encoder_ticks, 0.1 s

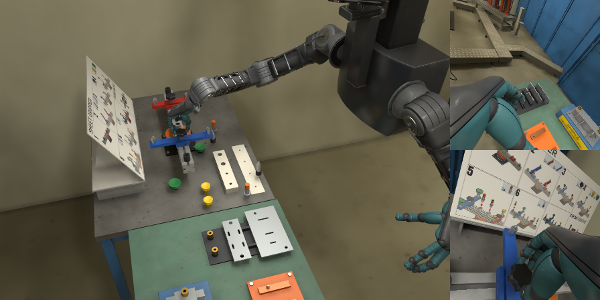R joints 38 38 -32 93 18 -89 60, 627 -344 175, 0 0 -100, 81 -59 0, 27, tips 4 23 123, 26 66 125, 5 66 125, -10 43 56. L joints -21 37 74 135 66 -97 76, 327 542 403, 63 -45 -63, -40 -89 24, 96, tips 15 12 123, 21 -106 124, 4 -106 125, -13 -107 122. Torso joints 407. Base. Camera 908 959 1202, -26 -71 -65, -93 36 -3
2478,2486,1679,3111,2255,1034,2733,27,4,23,123,26,66,125,5,66,125,-10,43,56,1805,2467,2890,3581,2804,950,2911,96,15,12,123,21,-106,124,4,-106,125,-13,-107,122,407,0,0,2048

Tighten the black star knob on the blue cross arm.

2483,2480,1677,3104,2250,1026,2740,13,13,29,123,24,62,124,5,63,124,-10,43,56,1805,2467,2890,3581,2803,950,2911,96,15,12,123,21,-106,124,4,-106,125,-13,-107,122,407,0,0,2048
